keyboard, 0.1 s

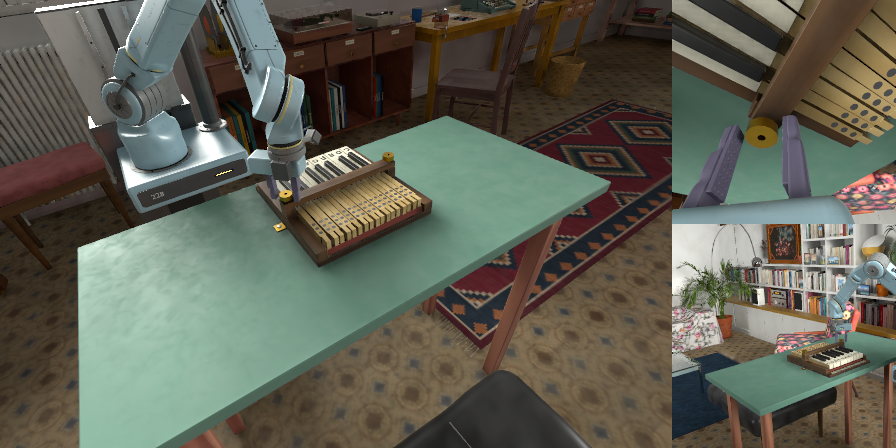R -114 390 581, -1 100 0, 96 1 -27, 38. Base. Camera 479, -5 63 78, 100 8 0

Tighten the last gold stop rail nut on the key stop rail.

> a1 w4 q13
